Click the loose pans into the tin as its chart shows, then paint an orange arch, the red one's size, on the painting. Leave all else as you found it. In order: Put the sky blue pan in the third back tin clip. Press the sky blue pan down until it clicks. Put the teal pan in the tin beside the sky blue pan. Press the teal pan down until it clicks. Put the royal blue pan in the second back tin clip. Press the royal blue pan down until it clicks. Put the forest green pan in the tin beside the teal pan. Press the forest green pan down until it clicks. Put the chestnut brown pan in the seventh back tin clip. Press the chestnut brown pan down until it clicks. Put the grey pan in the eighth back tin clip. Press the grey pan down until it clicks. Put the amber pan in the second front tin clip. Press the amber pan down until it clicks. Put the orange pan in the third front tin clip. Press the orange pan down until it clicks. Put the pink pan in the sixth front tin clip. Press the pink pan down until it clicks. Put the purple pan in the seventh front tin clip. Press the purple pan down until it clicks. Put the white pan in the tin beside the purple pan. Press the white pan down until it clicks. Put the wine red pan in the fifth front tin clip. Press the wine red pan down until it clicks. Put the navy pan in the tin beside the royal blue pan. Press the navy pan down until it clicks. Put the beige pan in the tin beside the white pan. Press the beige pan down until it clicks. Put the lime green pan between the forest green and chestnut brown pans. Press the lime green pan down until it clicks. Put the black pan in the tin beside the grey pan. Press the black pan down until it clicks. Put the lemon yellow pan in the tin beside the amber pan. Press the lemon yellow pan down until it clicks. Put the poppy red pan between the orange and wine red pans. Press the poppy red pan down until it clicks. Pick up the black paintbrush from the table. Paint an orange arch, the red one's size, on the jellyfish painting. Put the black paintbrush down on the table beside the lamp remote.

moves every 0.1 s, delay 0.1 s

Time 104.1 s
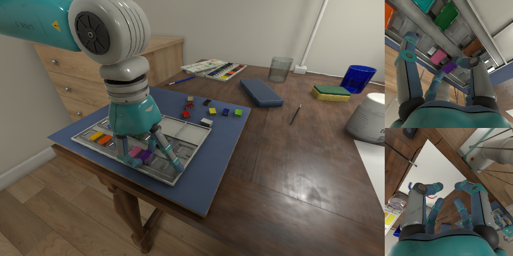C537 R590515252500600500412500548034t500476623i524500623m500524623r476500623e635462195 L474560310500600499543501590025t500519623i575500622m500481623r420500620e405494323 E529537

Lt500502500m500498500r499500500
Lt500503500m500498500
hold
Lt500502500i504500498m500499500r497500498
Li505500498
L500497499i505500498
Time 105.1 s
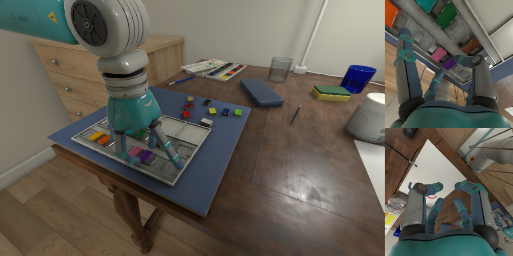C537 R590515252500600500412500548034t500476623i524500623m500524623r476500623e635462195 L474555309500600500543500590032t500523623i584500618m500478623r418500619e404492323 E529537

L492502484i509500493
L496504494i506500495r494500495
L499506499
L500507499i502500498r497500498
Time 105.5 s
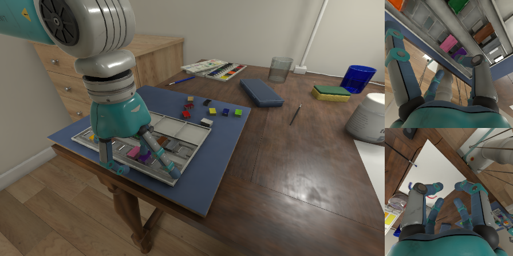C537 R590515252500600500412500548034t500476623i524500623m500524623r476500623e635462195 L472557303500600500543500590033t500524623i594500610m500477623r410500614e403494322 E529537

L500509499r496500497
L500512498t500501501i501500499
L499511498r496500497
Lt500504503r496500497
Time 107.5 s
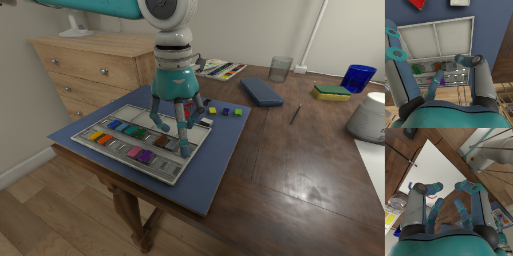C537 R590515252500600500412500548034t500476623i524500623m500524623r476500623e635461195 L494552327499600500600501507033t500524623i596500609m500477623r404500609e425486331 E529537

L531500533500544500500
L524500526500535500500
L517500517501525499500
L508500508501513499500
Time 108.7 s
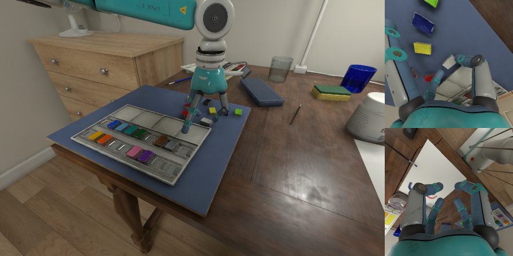C537 R590515252500600500412500548034t500476623i524500623m500524623r476500623e635461195 L507559343500600500584500446032t500523623i596500609m500477623r404500609e439488331 E529537

L499507500t500495500m500504500
L500503500t500496500m500505500
L500500500t500498499m500504498
L499492500t500494497i498500502m500510496r503500503
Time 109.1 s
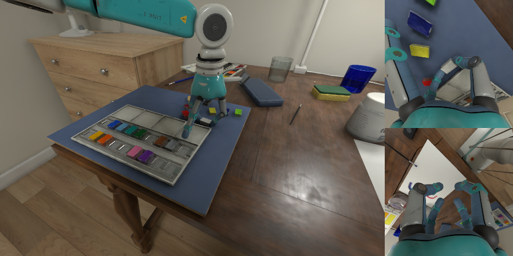C537 R590515252500600500412500548034t500476623i524500623m500524623r476500623e635461195 L507561343500600500585500447026t500519624i596500609m500480623r404500609e439489331 E529537

L498484498500502500500t500491495i495500504m500514493r505500504
L492482489500512500500m500512494r505500504
L484487477500524500500i495500504m500513494r505500504
L476493467500535500500i495500504r505500504
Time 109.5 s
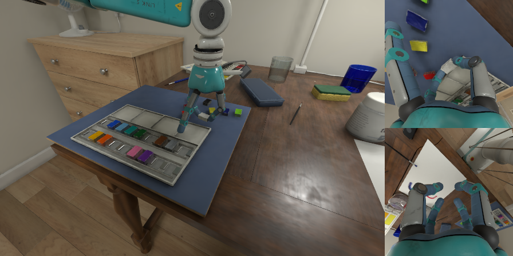C537 R590515252500600500412500548034t500476623i524500623m500524623r476500623e635461195 L504555338500600500573500432024t500518623i591500612m500481622r409500613e434485331 E529537

L471497460500543500500i495500504r505500504
L469499457500546500500i494500504r506500504
L469499457500547501500i494500504r505500503
L469501457500547501500i494500503
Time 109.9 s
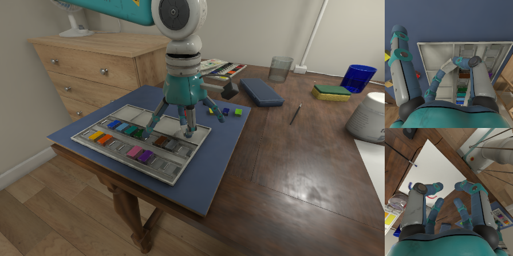C537 R590515252500600500412500548034t500476623i524500623m500524623r476500623e635461195 L492555321500600501515501401024t500518623i585500617m500481622r415500618e423483331 E529537

L470503458499546500500i494500503r504500502
L476503467499537500500i494500503r504500502
L483503477499525500500i495500503r505500502
L491502488500513500500
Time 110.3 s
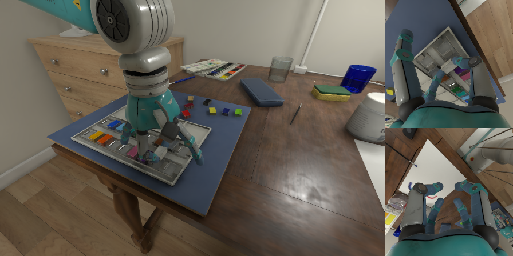C537 R590515252500600500412500548034t500476623i524500623m500524623r476500623e635461195 L482556306500600500461500408024t500518623i578500620m500481622r420500620e417482330 E529537

L497500496i497500502r504500502
hold
hold
hold
hold
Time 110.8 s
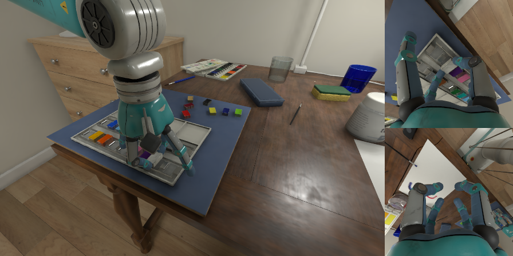C537 R590515252500600500412500548034t500476623i524500623m500524623r476500623e635461195 L481557305500600500458501409024t500518623i576500622m500481622r424500622e417482330 E529537

hold
L501499500
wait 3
L501501501500501500500
L502503502500502500500
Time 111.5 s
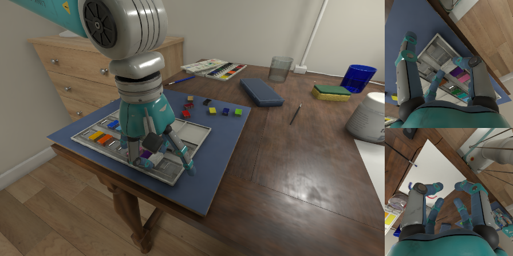C537 R590515252500600500412500548034t500476623i524500623m500524623r476500623e635461195 L481557306500600500458501409024t500518623i576500622m500481622r424500622e417482330 E529537

L501504501500502500500
L500504499t500494497m500510496r501500500
Lt500498499m500503499r501500500
L500500499t500501500m500499500r499500500
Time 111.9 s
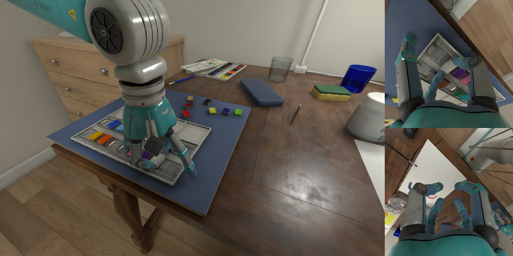C537 R590515252500600500412500548034t500476623i524500623m500524623r476500623e635461195 L482559306500600500456501410024t500518623i576500622m500481622r424500622e418483330 E529537

Lt500502500m500498500r499500500
Lt500502500m500498500
Lm500498500
Lt500501500
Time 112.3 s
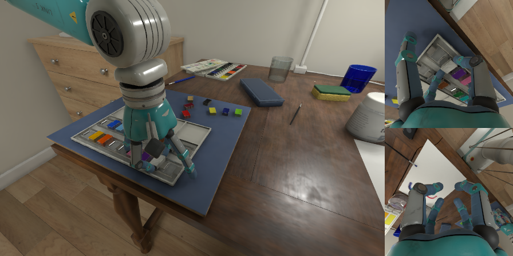C537 R590515252500600500412500548034t500476623i524500623m500524623r476500623e635461195 L482559306500600500456501410029t500521623i576500622m500479623r424500622e418483330 E529537

hold
L500497500
L500490500
L498483498t500501500i506500497r495500497
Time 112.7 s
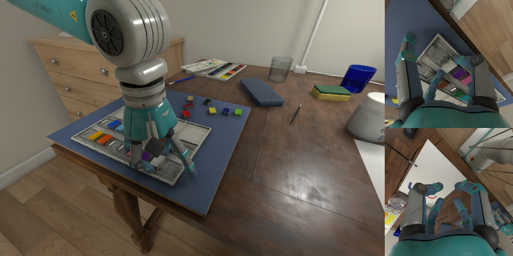C537 R590515252500600500412500548034t500476623i524500623m500524623r476500623e635461195 L482557306500600500456500410031t500522623i576500622m500477623r424500622e418482330 E529537

L494487488i512500494r489500493
L491495481t500502500i514500491m500499500r487500492
L493502485i513500491r486500491
L497504494i510500492r490500493
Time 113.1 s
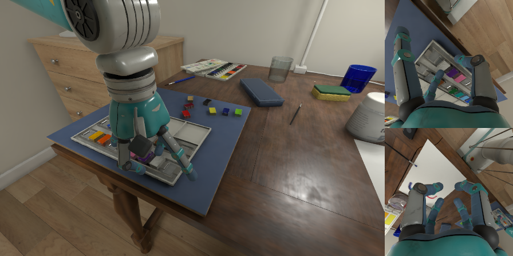C537 R590515252500600500412500548034t500476623i524500623m500524623r476500623e635461195 L480555301500600501456501410033t500523623i587500616m500477623r413500615e417482330 E529537

L499506498i507500494r493500495
L500507499
L500509500i503500498r497500498
L499511499
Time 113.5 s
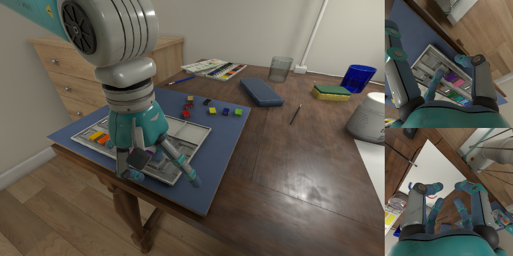C537 R590515252500600500412500548034t500476623i524500623m500524623r476500623e635461195 L480558301501600501456501410031t500524623i595500609m500479621r404500609e417484330 E529537

L499510498
L498508497498500501500m500495504
Lm500494506e502501500
Lm500493507
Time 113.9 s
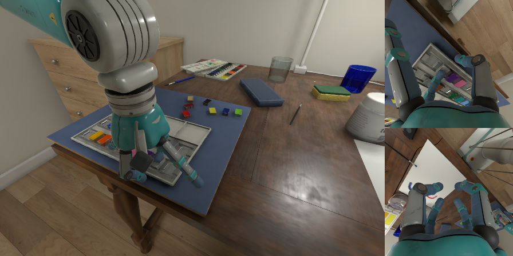C537 R590515252500600500412500548034t500476623i524500623m500524623r476500623e635462195 L480559301501600502456502410030t500524623i596500608m500480619r405500610e417484330 E529537

Lm500492507
L498506496m500490507
L498499496m500489507
L498491497m500488507
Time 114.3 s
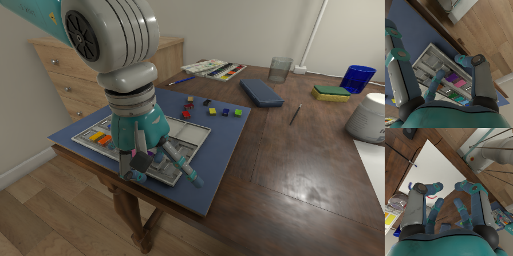C537 R590515252500600500412500548034t500476623i524500623m500524623r476500623e635462195 L479558301501600501456502410032t500524623i596500608m500478622r405500610e417483330 E529537

L499486499
L500483502499498501500m500497501
L502486510500488500500m500504498
L505491520500476500500m500506497
